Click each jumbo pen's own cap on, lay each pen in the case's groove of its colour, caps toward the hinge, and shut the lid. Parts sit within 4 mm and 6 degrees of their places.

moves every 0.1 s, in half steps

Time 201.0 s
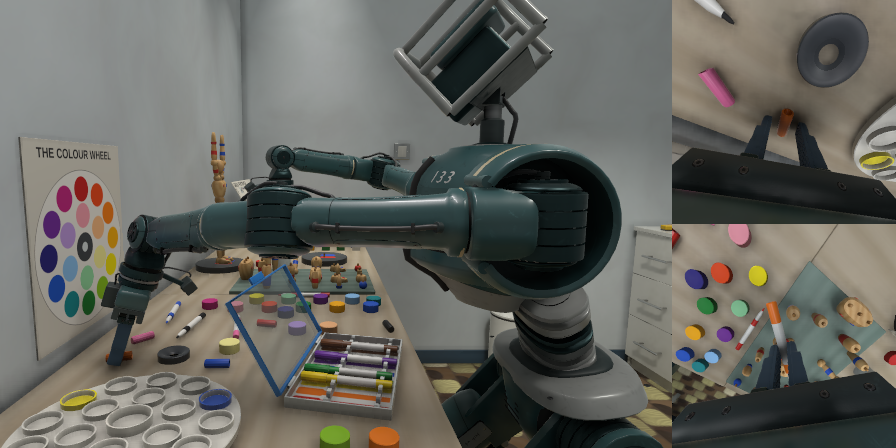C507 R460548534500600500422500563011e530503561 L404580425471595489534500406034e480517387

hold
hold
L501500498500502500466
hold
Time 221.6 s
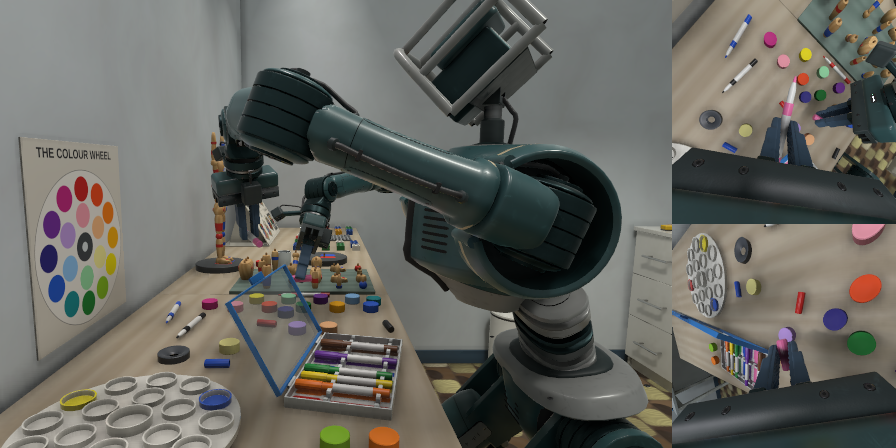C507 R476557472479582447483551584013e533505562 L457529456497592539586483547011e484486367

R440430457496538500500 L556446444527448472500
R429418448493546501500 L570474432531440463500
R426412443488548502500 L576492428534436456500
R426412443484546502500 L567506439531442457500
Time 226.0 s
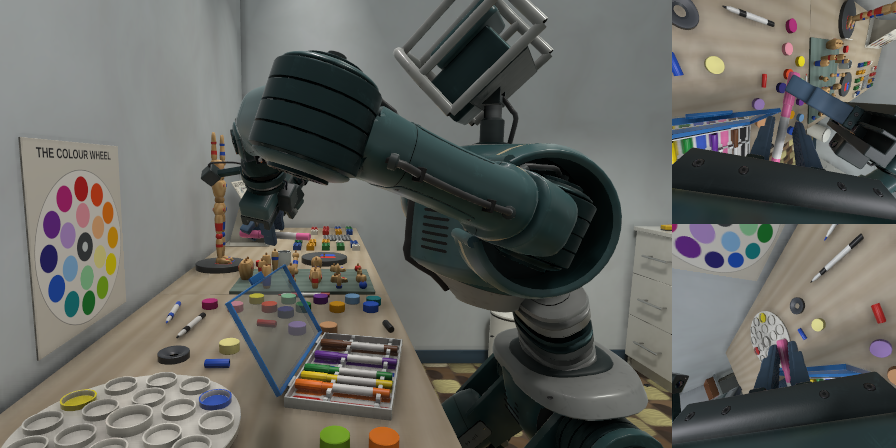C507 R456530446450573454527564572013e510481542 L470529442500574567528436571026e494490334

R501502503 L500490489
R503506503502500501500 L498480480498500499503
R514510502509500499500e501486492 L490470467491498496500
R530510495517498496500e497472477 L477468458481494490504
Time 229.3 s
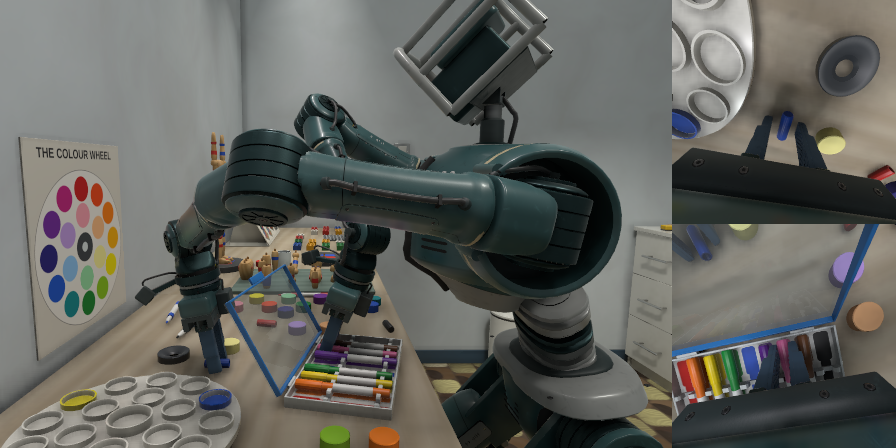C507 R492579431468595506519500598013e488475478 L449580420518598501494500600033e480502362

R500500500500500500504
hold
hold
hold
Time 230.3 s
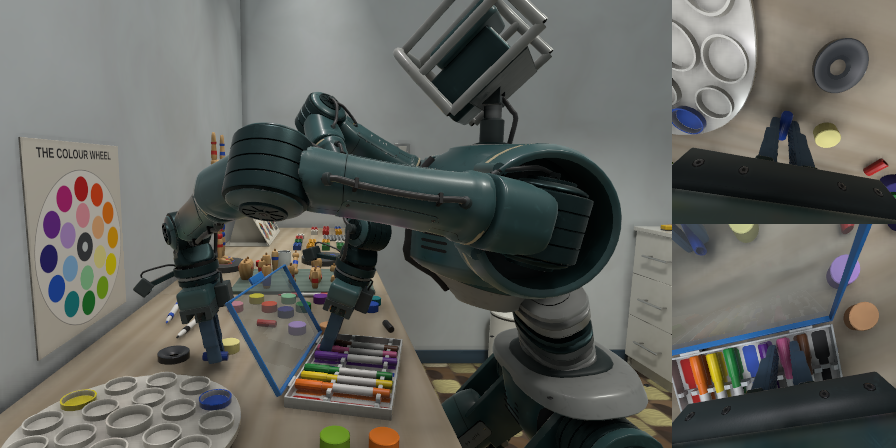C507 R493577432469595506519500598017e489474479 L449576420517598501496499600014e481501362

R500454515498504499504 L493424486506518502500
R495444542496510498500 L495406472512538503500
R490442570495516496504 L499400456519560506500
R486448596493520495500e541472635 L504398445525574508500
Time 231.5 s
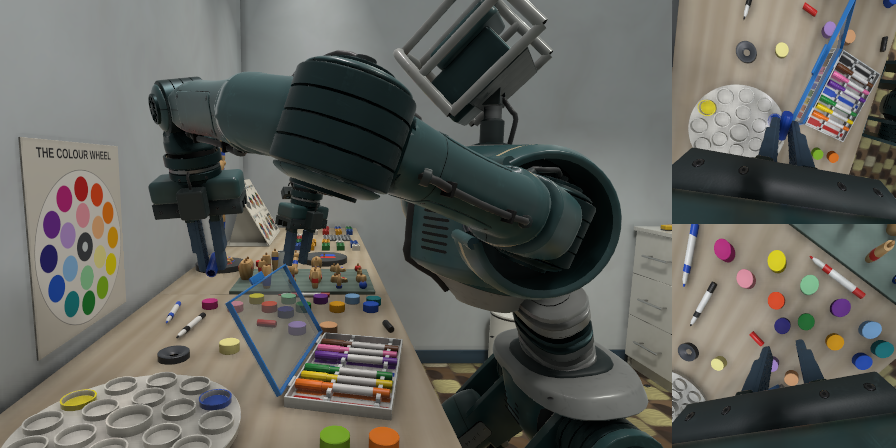C507 R471552486484599503568509573033e517483548 L456533397505596527600496495014e499493326

R389500568493544491500e479534504 L530500486520584530500
R387506552495542491500 L531504489519584532500
R384514533495538491500 L534508492518584534500
R382526507497534492500 L539518501517582537500
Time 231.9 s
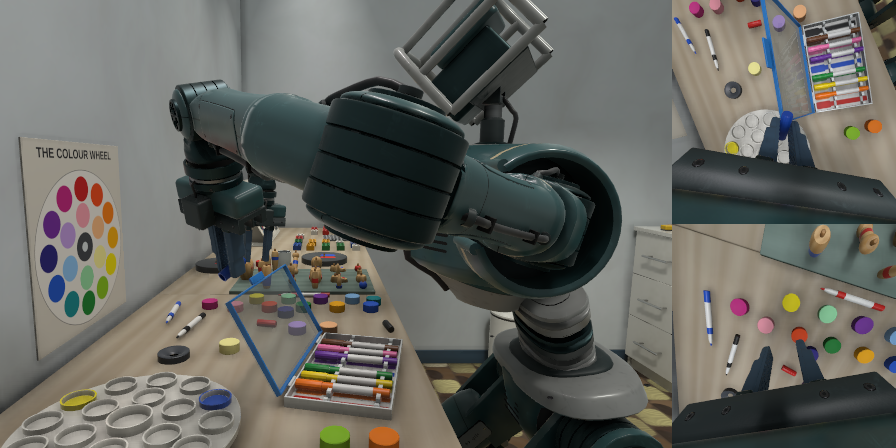C507 R448553496492600501587507549033e510488546 L463534395501593537576523440014e505500317

R379534484499532493500 L544526514516582539500
R379538468498530495500e407518406 L548536525515580541500e526530474
R377540463498528495500e412530395 L552542531514580543500e525528478
R389538464500526496500e421544395 L548540529511572541500
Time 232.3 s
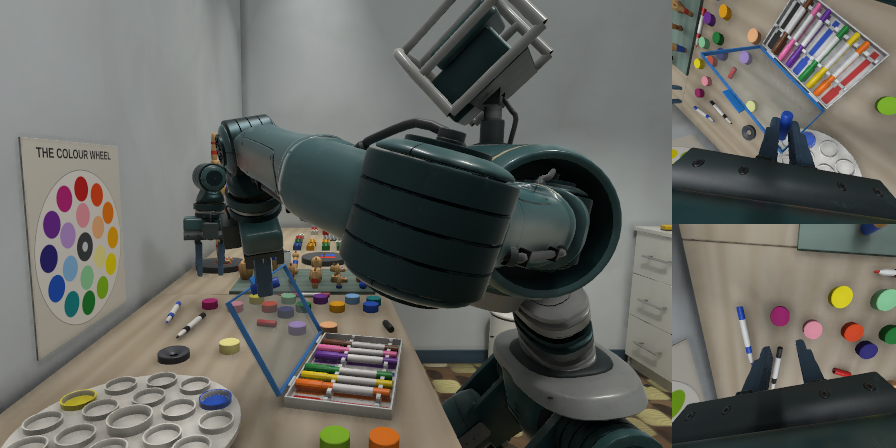C507 R423561490498600501595502530033e492492527 L473542400498589546521546413014e511506311

R402536465500522496500e435548392 L543536527510562539500
R418530472499518497500 L536530522508550532500
R438522476500514500500 L526522515506538522500
R463514484500508500500 L516512509503522514500
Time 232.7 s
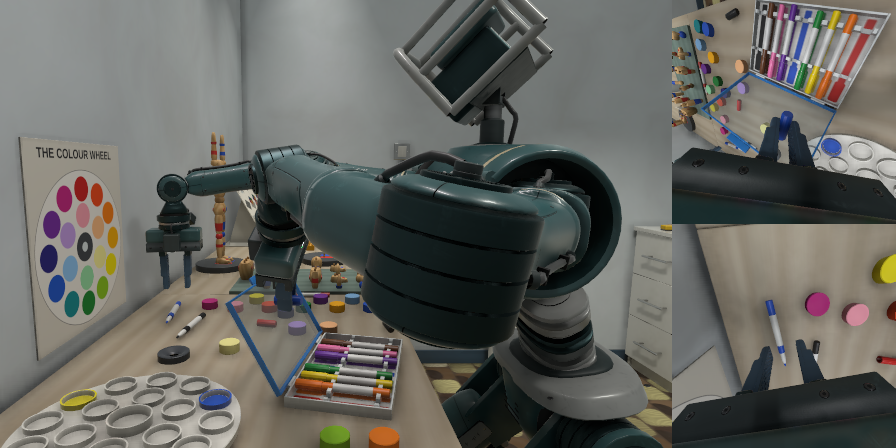C507 R409566486500600500598500518033e480502507 L480548404495586551483550415014e514511309

hold
hold
L500500500500500500500
hold
L500500500
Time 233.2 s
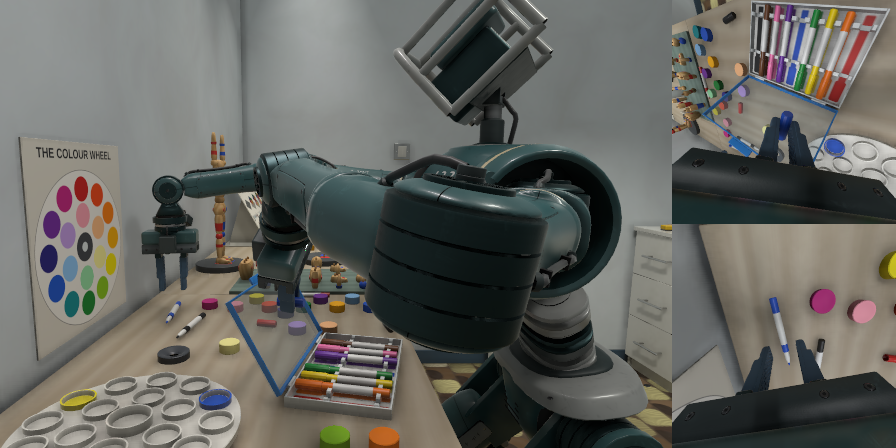C507 R407567485500600500598500517033e479504504 L480548404495585552479550416014e514512308

R498508499
R498518499
R498534499
R497548503500502500500
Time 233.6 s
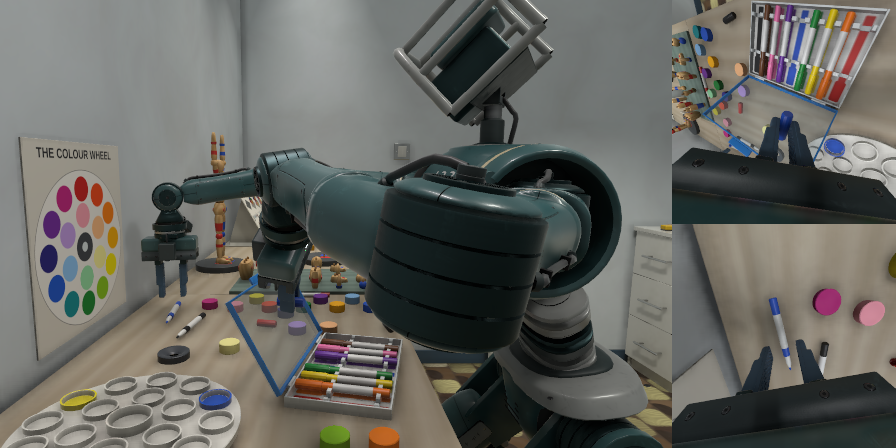C507 R407572485500600500599500517033e479506503 L481548404495585552479550416014e514512308

R495552502
R497546501
R498532499
R498520499
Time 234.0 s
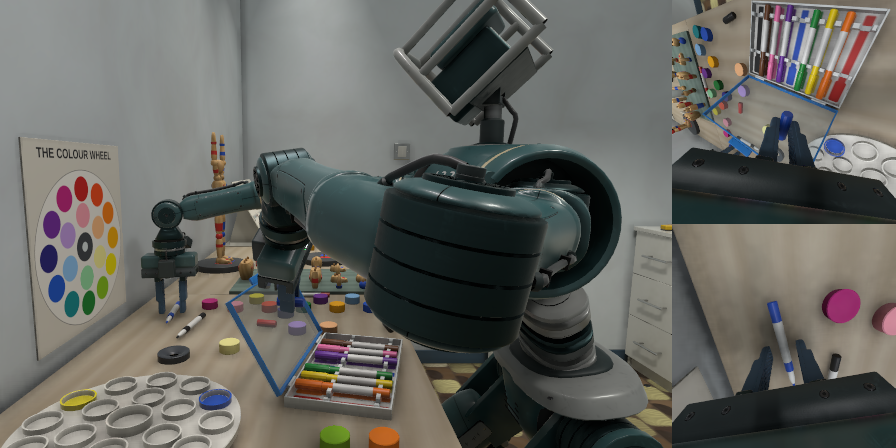C507 R406580485500600500599500517033e478512501 L480548404495585552479550416014e514512308

R500510500
R500504500
hold
R500500500500500500467
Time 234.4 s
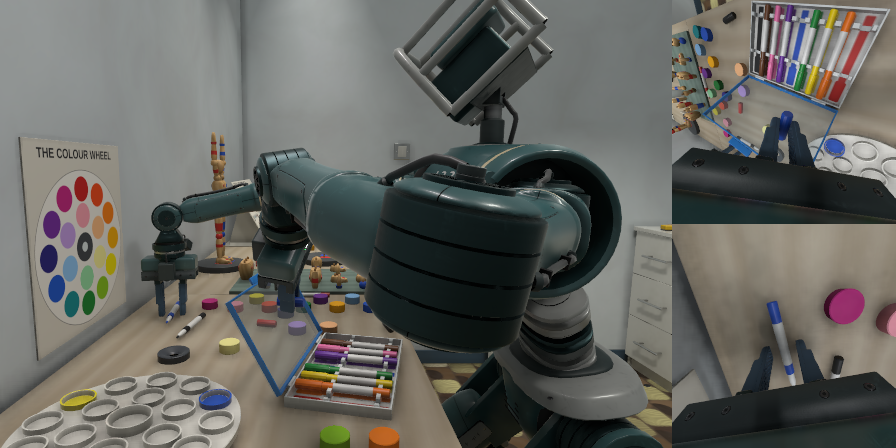C507 R406581485500600500599500517033e478513501 L480548404495585552479550416014e514512308

hold
hold
hold
hold
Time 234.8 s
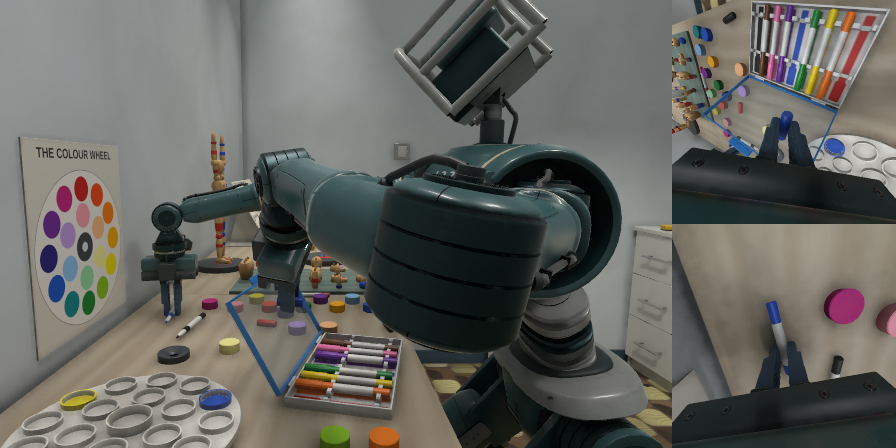C507 R406581485500600500599500517011e478513501 L480548404495585552479550416014e514512308

hold
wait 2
R500486500 L495492511500498500500
R501468498 L491484527500496500500
R506442492496492500500 L485472546500492500500
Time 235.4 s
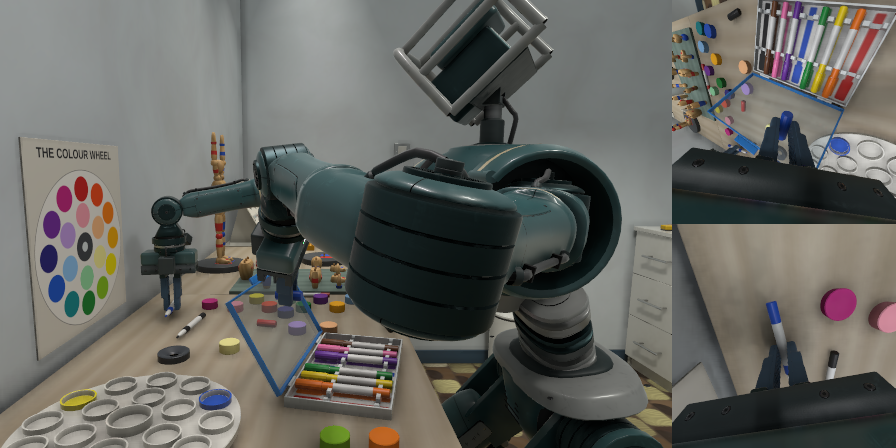C507 R406577485500600500599500517011e478511502 L479546408494586551481550415014e511511310

R514424482491480501500e511446526 L481464561503488499500
R528410464484458502500 L476456572503486499500
R543408444476438505500 L475454574502486501500
R553406431470424509500 L476452577502486501500e449460563
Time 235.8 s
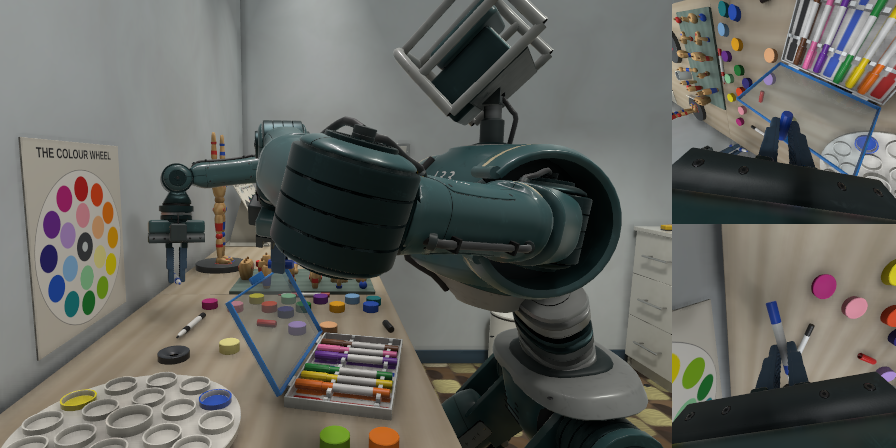C507 R413558476499599486587508550011e482500510 L474537423489585552489551414014e499505321

R558406425466418514500 L476452577502486501500e455454570
R559406421466416518500 L474452576502486501500
R557408422466418525500 L474454576504486502500
R557412422466420529500e519488532 L476464568504488502500
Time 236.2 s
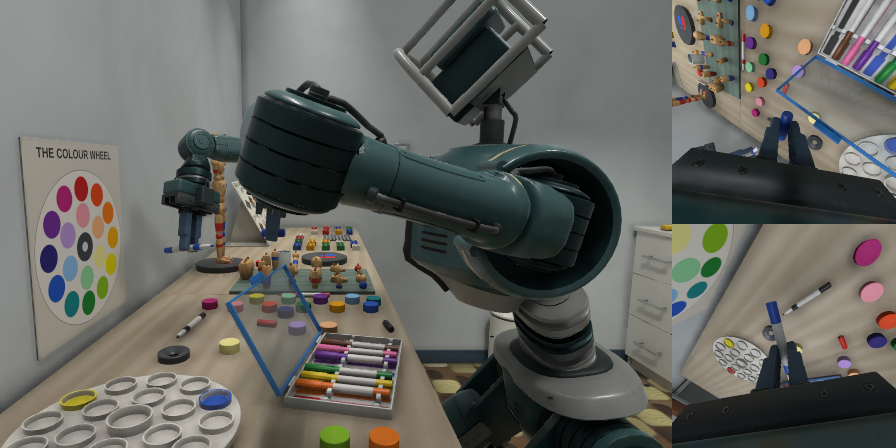C507 R424541461500594466548530583011e487494520 L469528438484584552497552415014e490496337

R557420426468426530500e516490524 L475476559502490501500
R551444437474442526500 L476494542502494501500
R541472450481462520500 L478510527
R529496467489480511500 L480514516
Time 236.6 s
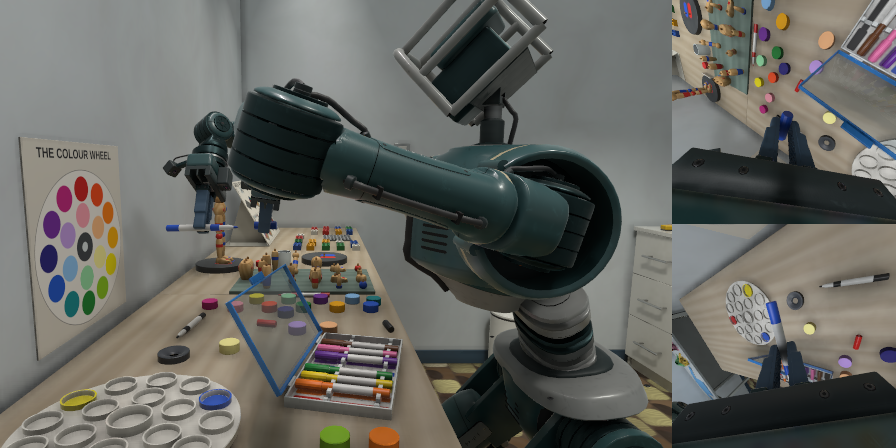C507 R435528447500585448500552585011e490494525 L464526448482584552501553415014e487494346

R519508482 L488512508
L495508502
R501504498500500500500
L500500500
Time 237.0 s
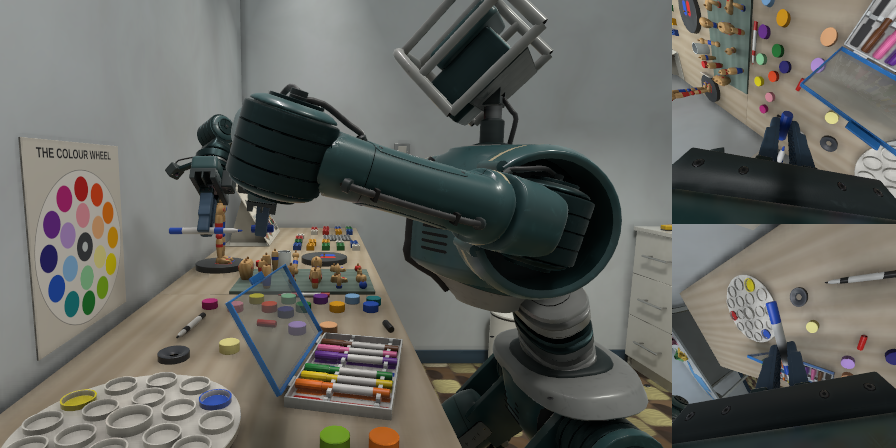C507 R437529445501585447499553585011e490494526 L463527448482583552501553415014e486495347

hold
L500500500500498500500
R504500502 L497502492
R508500501 L495506487499498502500
R509500499 L491506490499498502500
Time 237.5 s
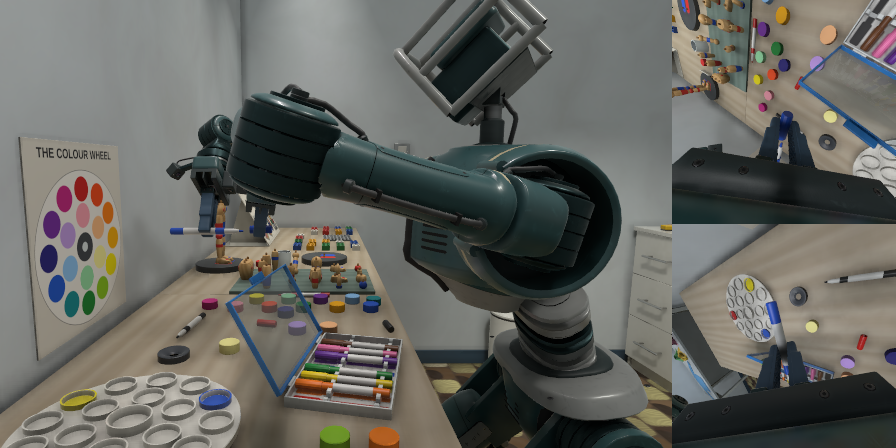C507 R437530446501585447499553585011e490495526 L462528447481583552502553415014e486495346

R509500499 L491502496
R513500501 L487500499
R515500500 L485500500
R517500501 L482500501
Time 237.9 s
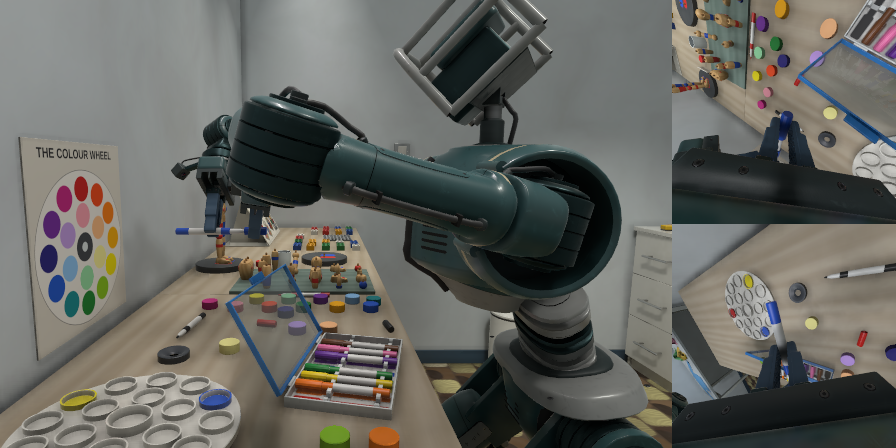C507 R440530445501585447498553585011e491494528 L460528446480583551502553415014e486496346

R517500501 L482500501
R515500500 L485500500
R515500500 L486500498
R514500502 L487500499
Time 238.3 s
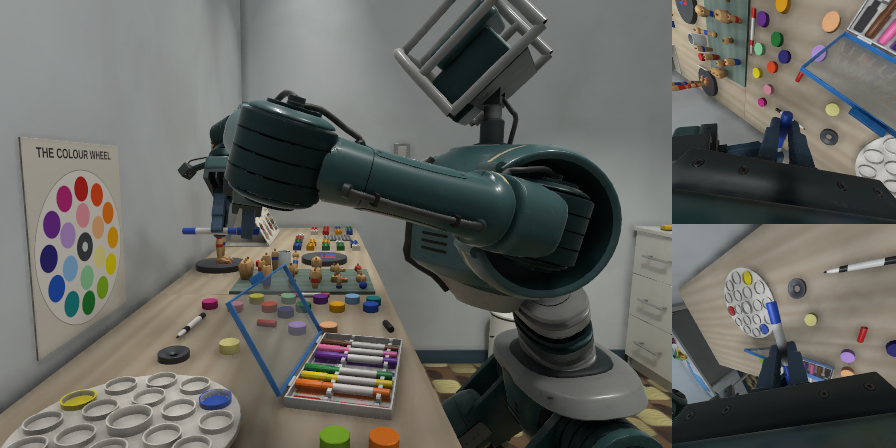C507 R443529446500585447499553585011e493494530 L457528447481584552502553415014e486497347

R520500500 L481498499
R525500498 L473498497
R528500495e507492505 L467500495
R528502495
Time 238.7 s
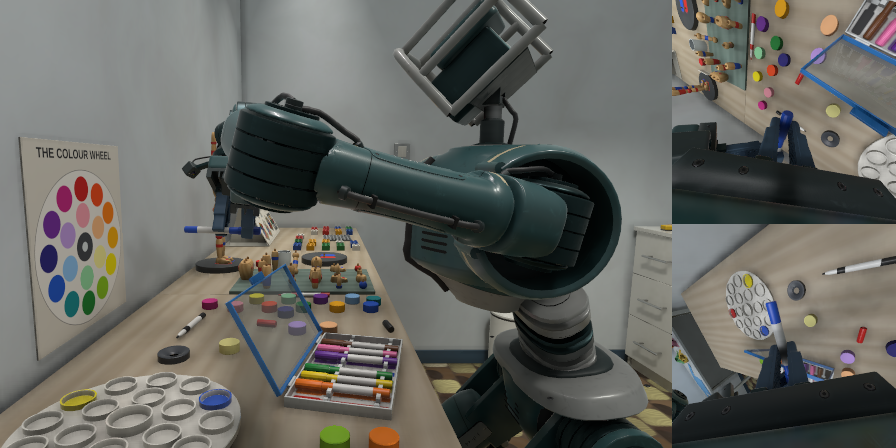C507 R443529446497585447499553585011e494494531 L457528447484584552500553415014e485497348

hold
hold
R518502493 L476498494
R511502494 L483498493
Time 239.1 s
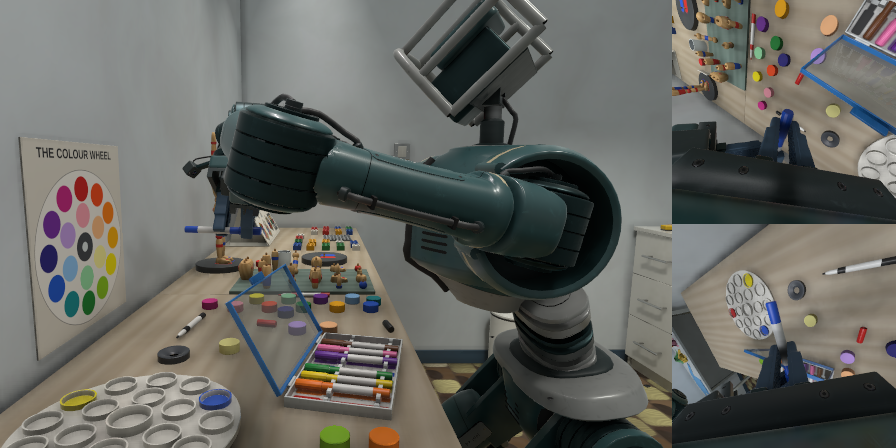C507 R443529446497585447498553585011e494493531 L457528447484584552501553415014e485497348

R507502494 L489498495501492507500
R503504497 L493500497502494505512
R503502499 L494498498
hold
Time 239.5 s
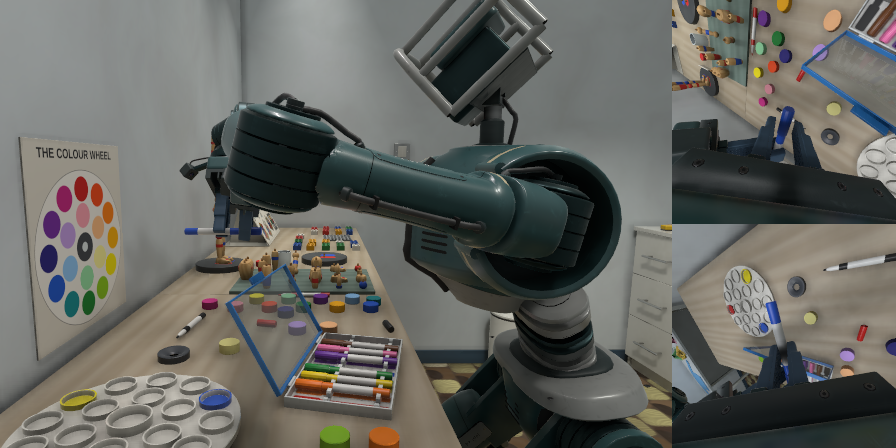C507 R444530446501585447499553585011e493494530 L456528447481583552502553416026e485497347

L500500500499498502500
hold
hold
R499504502 L503488493
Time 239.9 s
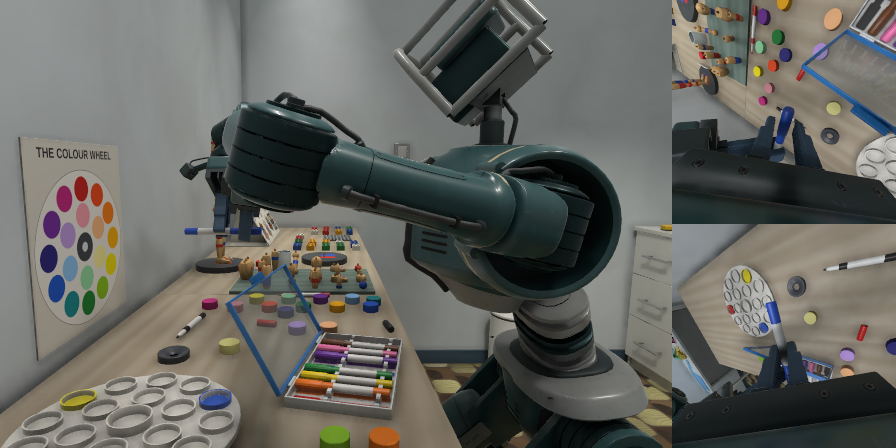C507 R444530446501585447499553585011e493494530 L456528447480583552502553415026e486497347

R500508504499498502500 L507476483501498498504
R511510509503488508500 L508464475501490492500e513474484
R527510514506474516500 L510462472501478483505e513474484
R552506520509454525500 L509472473499462471500e510478491
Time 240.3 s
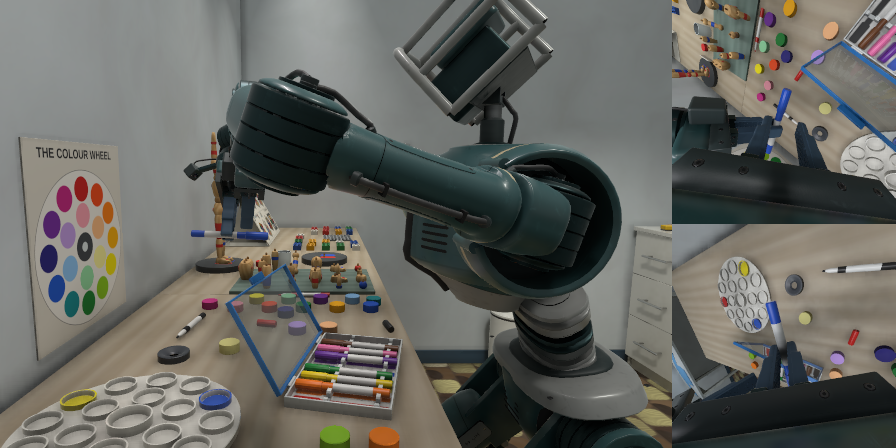C507 R448532448501586450483550585011e494494532 L458521441481584550516553417033e488493344

R573504522512438533500 L507488479500448459500e506480500
R587502521515426537500 L505494483500438454500
R588500518517420537500 L505498483498432454500
R584502507518418536500e515494515 L505500483495430455500
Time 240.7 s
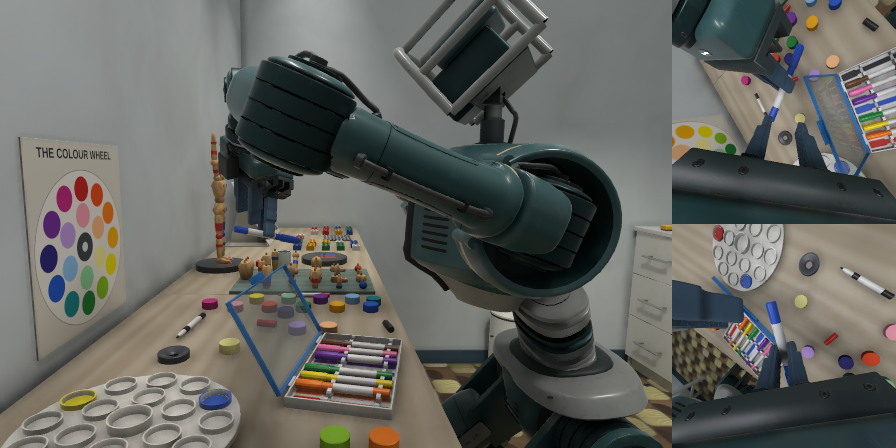C507 R466532452501592460429528564011e499495539 L459520437489590543567539437033e489489344

R578500496516416533500e504486500 L504500484495428455500
R572500483515416530500e492484483 L503500482495428456500
R568500472516414529500e480484470 L503500482492428457500
R563502468516414524500e473484460 L503500482489428460500
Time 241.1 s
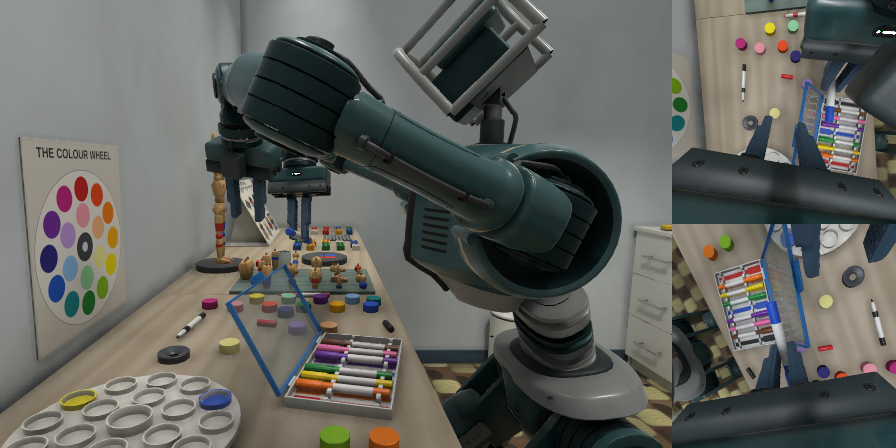C507 R479532448500596471402506519011e498492536 L460520434497593536596513475033e490484346

R562502467517414522500e472480453 L504500484488426462500
R559512464516414520500e467486445 L504500484487424464500
R555528458515416517500e462494436 L505502483485424463500
R546558448514422513500e454506424 L503508482482424466500
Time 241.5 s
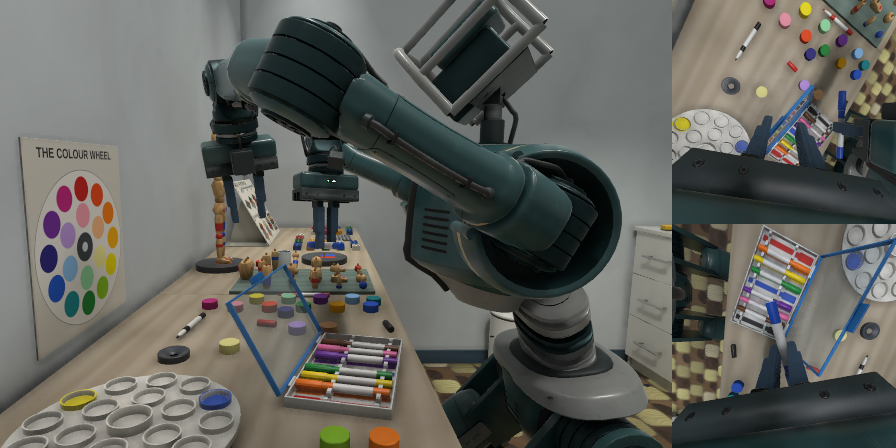C507 R493536439500599484414492450011e491489525 L461520430507596527592484536033e491480349

R538582440513426510500 L503514482481424468500
R534600436512428507500 L503520482480424470500
R529606432511430505500 L504524484478424471500
R526604433511434505500 L504526484476426475500e504484517
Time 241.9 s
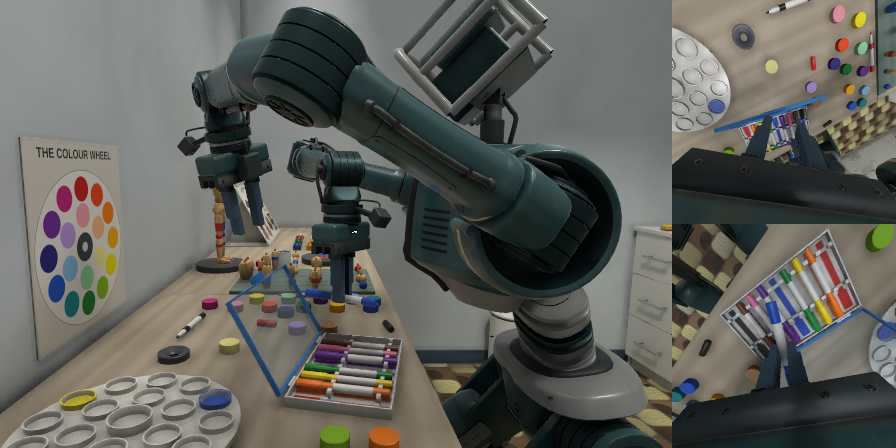C507 R500558425501600495451496413011e481496503 L462525427516597518553476581033e492477351

R526596439509438504500 L504524484477432477500e505484515
R519572454507454503500 L503518488483450484500
R511548470504470500500 L502512494487468490500
R504524486503484499500 L502506496493482495500
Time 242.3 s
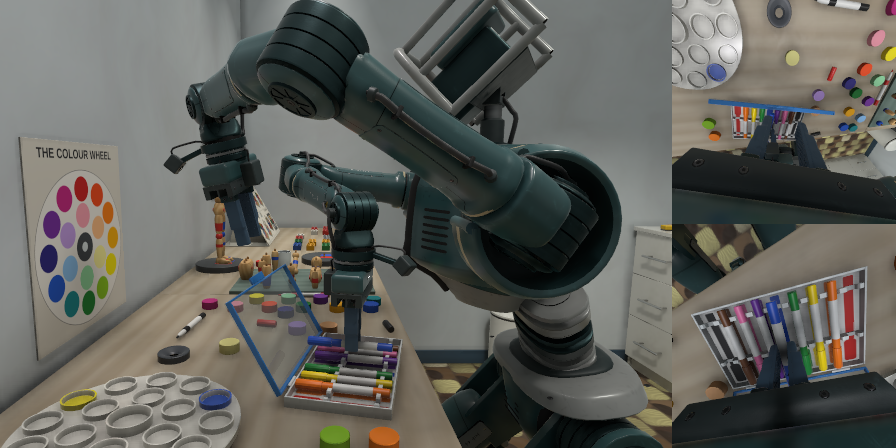C507 R504572416500600500480500402011e478504486 L463528424521597513521483596033e492475354

R502508496
hold
hold
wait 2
R500504500498502499500
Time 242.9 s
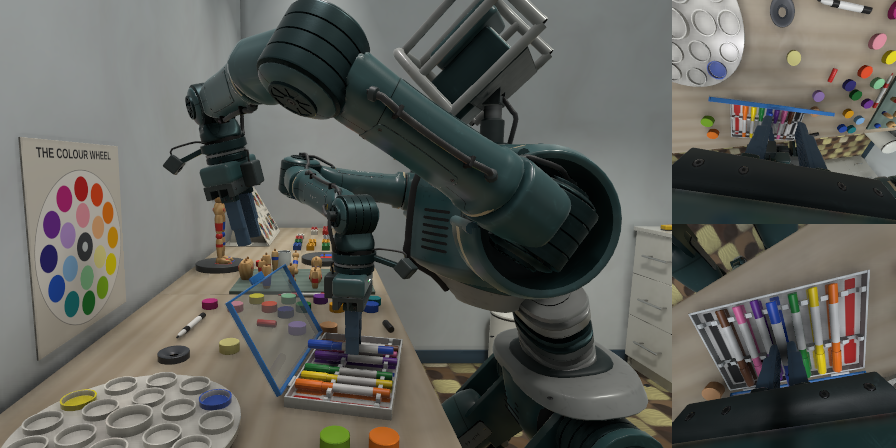C507 R504572416500600500481500402011e478505485 L463528424521597513520482596033e492475354

R503510499499502497500
R504518500500502496500
R503522497500502496500e499510497
R503522499e499508497
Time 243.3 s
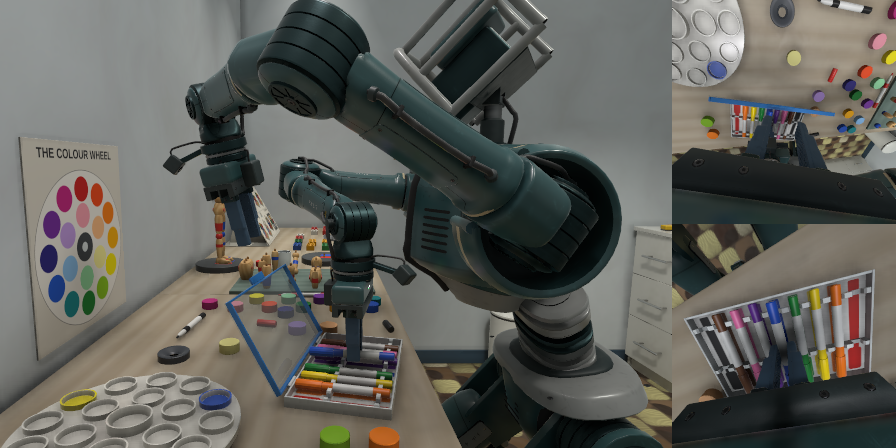C507 R504576416503600500479500402011e477507485 L463528424521597514520482596033e492475354

R500520500e499510497
R500518500e499508502
R500512500498500499510
R500504500500500500505
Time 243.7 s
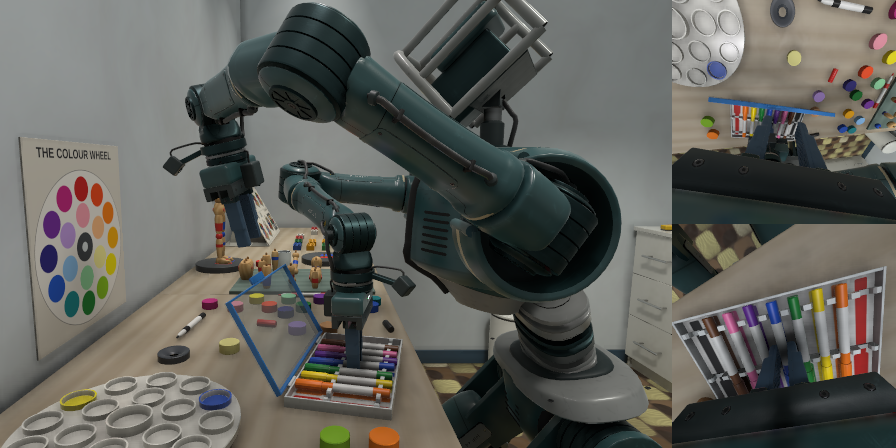C507 R504580416503600499479500402015e477509485 L463529424521597513520482596033e493476354

R500500500500500500500
hold
hold
hold
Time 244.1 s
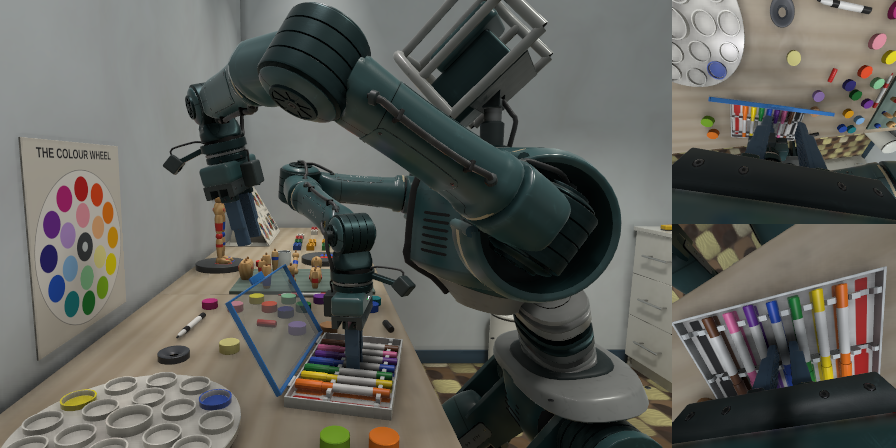C507 R504580416503600499479500402016e477509485 L463528424521597513520482596033e493476354

hold
R500494500
R499486502
R498470506
R495456513500498500507
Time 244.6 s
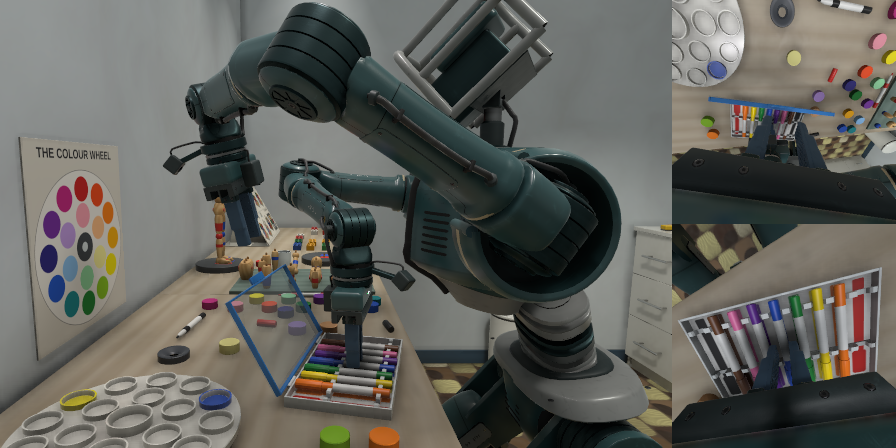C507 R504576417503600499479500402016e478507486 L463528424521597514520482596033e493476354

R488446534500496500500
R481446561499496502510
R472452586499494502500
R467462603502492501504 L500500504
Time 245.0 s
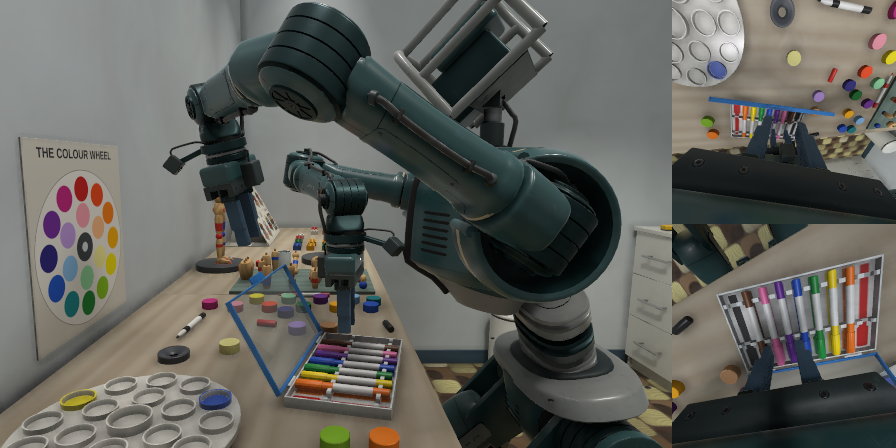C507 R501566426502600499482499402030e480502501 L463528424521597514520482596033e493476354

R463474613502490501500e540488627 L499500513
R463484614502490501500 L499500528500500500494
R464492617502490501500 L499500558
R463498619502490501500 L499502589500502500494
